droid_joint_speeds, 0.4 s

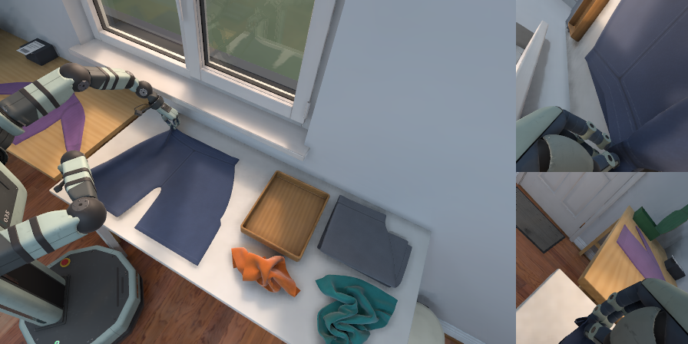R joints 87 -14 82 98 44 -8 -105, 198 219 74, -5 5 -100, -62 78 7, 0, tips 16 40 101, 19 50 106, 7 46 105, -10 42 102. L joints 108 31 -25 57 -48 -16 -38, 582 452 51, 3 6 -100, -86 51 1, 0, tips 14 -40 102, 18 -51 106, 1 -43 104, -10 -40 102. Torso joints 697. Base. Camera 631 -568 1028, 21 56 -80, 96 -27 7

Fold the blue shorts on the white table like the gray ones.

[0.13, 0.25, 0.18, 0.16, 0.00, -0.21, 0.06, 1.00, 0.000, 0.000, 0.000, 0.000, 0.000, 0.000, 0.000, 0.000, 0.000, 0.000, 0.000, 0.000, 0.18, -0.19, -0.12, 0.17, 0.11, 0.01, 0.03, 1.00, 0.000, 0.000, 0.000, 0.000, 0.000, 0.000, 0.000, 0.000, 0.000, 0.000, 0.000, 0.000, -0.001, 0.000, 0.000, 0.000]
